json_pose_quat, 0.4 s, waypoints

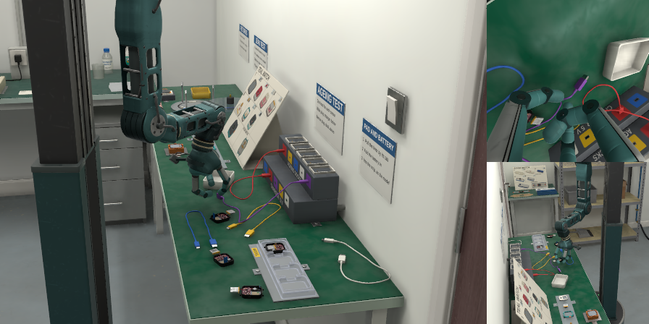R 229 233 46, 24 32 -92, 71 59 39, 21, tips 0 -16 144, -18 -11 99, -16 9 152. Base. Camera 294 -1477 775, 1 94 -35, 100 -1 1
{"arm": {"position": [0.229, 0.233, 0.046], "rotation": [0.044, 0.409, 0.889, 0.198], "gripper": 0.021, "thumb": [0.000, -0.016, 0.144], "index": [-0.018, -0.011, 0.099], "middle": [-0.016, 0.009, 0.152]}, "base": [0.000, 0.000, 0.000]}

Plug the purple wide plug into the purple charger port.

{"arm": {"position": [0.229, 0.230, 0.047], "rotation": [0.004, 0.417, 0.888, 0.191], "gripper": 0.020, "thumb": [0.000, -0.017, 0.144], "index": [-0.019, -0.011, 0.099], "middle": [-0.015, 0.009, 0.152]}}
